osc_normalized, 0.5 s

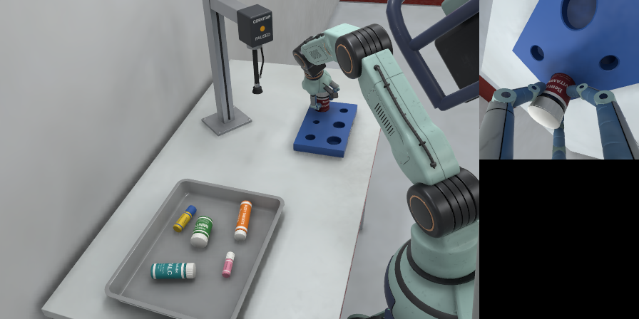R 273 -626 73, -13 -42 -90, 96 19 -22, 44, tips 0 -32 146, 18 11 145, -31 18 147. Camera 176 775 950, 22 -75 -63, -97 -21 -8

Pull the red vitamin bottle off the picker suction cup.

[0.000, 0.000, 0.000, 0.000, 0.000, 0.000, 0.01, 0.006, -0.151, 0.028, 0.111, 0.065, 0.014, -0.144, 0.107, 0.033]
